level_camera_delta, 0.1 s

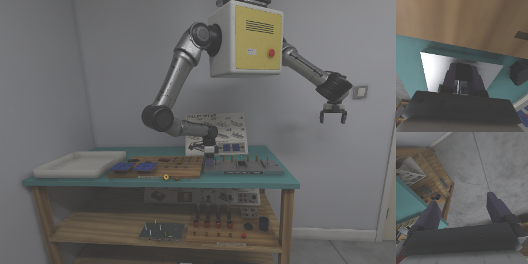R 781 190 1085, -1 100 0, 93 1 -37, 94. L 50 371 966, 0 100 0, 10 0 100, 26. Base. Camera 1228, -1 20 98, 100 4 0

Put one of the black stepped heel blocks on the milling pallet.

R500500500500500500500 L501500501500500500510 B500500500
